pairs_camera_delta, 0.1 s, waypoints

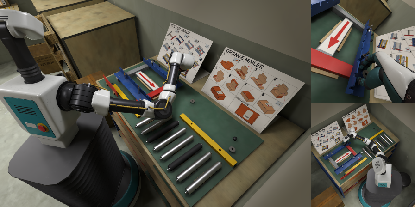R 127 -159 1089, 6 68 73, -42 -64 64, 25, tips 15 28 125, 24 65 125, 7 70 126, -10 40 63, -21 39 57. Base. Camera 757, -6 -68 -73

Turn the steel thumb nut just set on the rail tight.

position x=+14 y=-4 z=+3 rotation rx=-0.1 ry=+0.3 rz=+0.3 grip=-3 thumb thumb_x=+0 thumb_y=+0 thumb_z=+0 index index_x=+0 index_y=+0 index_z=+0 middle middle_x=-1 middle_y=-6 middle_z=-2 ring ring_x=+0 ring_y=-1 ring_z=+3 little little_x=+1 little_y=+0 little_z=+2 | base forward=+0 left=+0 turn_left=+0.0
